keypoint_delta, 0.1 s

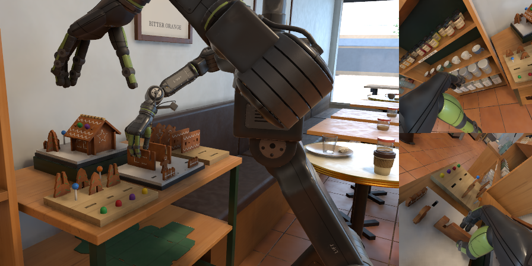R -207 354 1212, -1 100 3, -48 2 -88, 25, tips 15 26 124, 24 65 125, 7 67 126, -10 41 58, -22 40 53. L -172 49 607, 0 100 0, 98 0 -21, 96, tips 15 12 123, 21 -106 124, 4 -106 125, -13 -107 122, -28 -104 102. Base. Camera 1236, 1 22 97, 100 -2 0

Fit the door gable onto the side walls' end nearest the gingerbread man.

R500500500503500504498500496t500500500i500501500m500502500r500499504l500499504 L500500500500500500500500500 B500500500
